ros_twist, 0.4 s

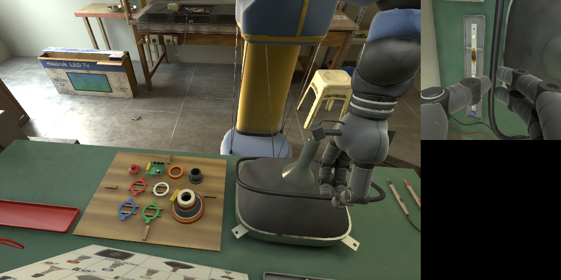R 948 10 233, 30 0 -96, -96 1 -30, 3, tips 0 -11 175, 15 15 178, -15 15 178. Base. Camera 1207 -216 625, -71 -9 -70, -11 99 -1

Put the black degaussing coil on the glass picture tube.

twist: {linear: {x: -0.005, y: 0.002, z: -0.129}, angular: {x: 0.00, y: 0.32, z: 0.00}}
gripper: {position: 0.000}
thumb: {thumb_x: 0.000, thumb_y: 0.000, thumb_z: 0.000}
index: {index_x: 0.000, index_y: 0.000, index_z: 0.000}
middle: {middle_x: 0.000, middle_y: 0.000, middle_z: 0.000}
cmd_vel: {linear: {x: 0.000, y: 0.000}, angular: {z: 0.000}}
